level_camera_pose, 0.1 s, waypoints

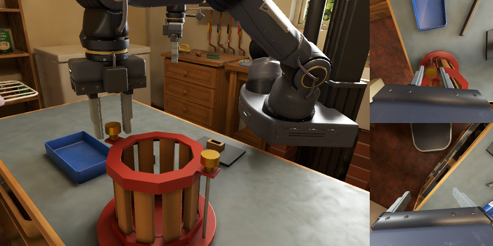R -32 158 991, 0 100 0, -1 0 -100, 110. L -120 192 414, 0 100 0, 86 0 52, 38. Base. Camera 1180, 1 40 92, 100 -3 0
R492539498500600500499500400110 L470548353500600500586500552038 B500500500

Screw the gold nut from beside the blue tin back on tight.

R492540498500600500499500400110 L470548354500600500504500600038
